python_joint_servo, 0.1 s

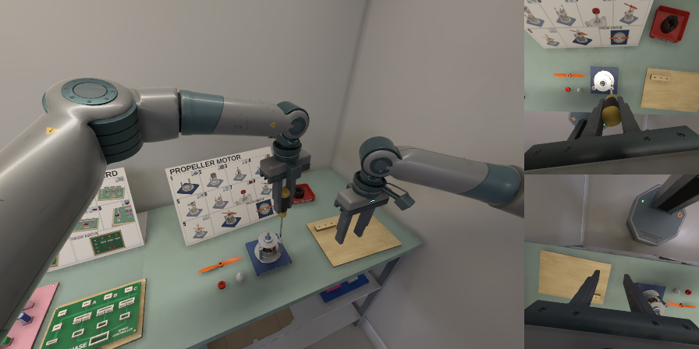R joints 79 66 -75 128 89 -97 52, 467 -344 188, 0 0 -100, -17 99 0, 56. L joints 108 -7 -104 77 -69 79 100, 565 -171 246, -1 0 -100, 34 -94 0, 29. Torso joints 774. Base. Camera 142 -22 667, 80 -17 -57, -20 -98 0
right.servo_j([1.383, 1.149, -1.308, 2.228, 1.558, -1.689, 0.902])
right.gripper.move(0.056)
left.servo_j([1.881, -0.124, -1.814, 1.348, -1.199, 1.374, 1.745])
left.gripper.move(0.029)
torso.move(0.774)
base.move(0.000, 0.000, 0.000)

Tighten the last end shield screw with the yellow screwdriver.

left.servo_j([1.930, -0.136, -1.884, 1.357, -1.130, 1.311, 2.397])
left.gripper.move(0.019)
